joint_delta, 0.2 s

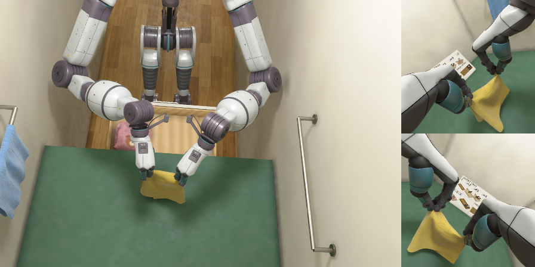R joints 41 29 -39 112 12 -80 43, 709 -96 1025, 23 2 -97, 97 3 23, 0, tips 17 43 152, 27 59 153, 7 58 153. L joints 45 28 -38 103 40 -67 13, 722 34 1027, 14 -14 -98, -83 52 -19, 0, tips 20 -54 151, 29 -68 155, 6 -63 152. Torso joints 569. Base. Camera 1227 -76 2385, -45 13 -88, 6 99 11

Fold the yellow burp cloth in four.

R499500500499500501500500t507525491i502485493m500495497 L496497504499498498496500t503481492i499519492m500502499 B500500500
